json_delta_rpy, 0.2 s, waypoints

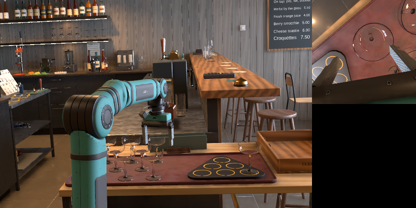R 602 -264 161, 0 -1 -100, 53 85 -1, 106. Camera -1024 -101 599, 98 -10 -17, -11 -99 -4

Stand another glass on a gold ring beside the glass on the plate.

{"arm": {"position": {"x": 5.0, "y": 27.7, "z": -10.0}, "rotation": {"roll": 0.4, "pitch": -0.1, "yaw": 0.0}}}
